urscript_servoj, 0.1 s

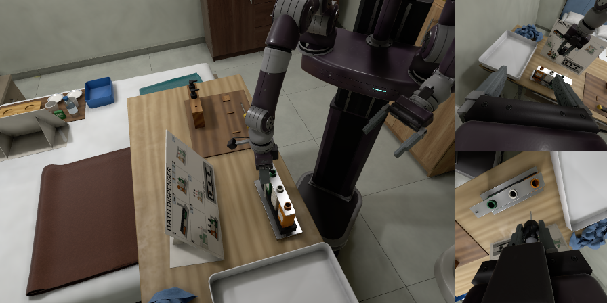R joints -4 44 27 73 14 31 -133, 536 -132 269, 8 13 -99, 81 57 14, 31. L joints 12 -13 53 137 140 54 2, 371 138 424, 75 -37 -55, -44 -90 0, 94. Torso joints 958. Base. Camera 1046 122 1062, -52 -39 -76, -54 84 -7
servoj([-0.0624, 0.7739, 0.4728, 1.2823, 0.2385, 0.5337, -2.3213]) # right
rq_move(171) # right
servoj([0.2167, -0.2183, 0.9216, 2.3827, 2.4482, 0.9491, 0.0432]) # left
rq_move(0) # left
set_torso([0.958])
set_base([0.000, 0.000, 0.0000])

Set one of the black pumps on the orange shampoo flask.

servoj([-0.1514, 0.7420, 0.5000, 1.2812, 0.2756, 0.5466, -2.6574]) # right
rq_move(255) # right
servoj([0.2169, -0.2182, 0.9215, 2.3827, 2.4474, 0.9494, 0.0435]) # left
